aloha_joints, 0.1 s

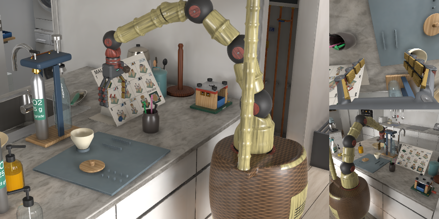R joints -14 17 23 77 -1 61 14, 652 154 204, 2 -1 -100, 0 100 -1, 116. Torso joints 254. Base. Camera -794 1714 990, 56 -75 -36, -80 -60 0
[-0.247, 0.304, 0.403, 1.350, -0.015, 1.060, 0.250, 0.88, 0.254, 0.000, 0.000, 0.000]

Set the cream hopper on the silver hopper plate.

[-0.322, 0.415, 0.385, 1.253, -0.008, 1.069, 0.322, 0.88, 0.254, 0.000, 0.000, 0.000]
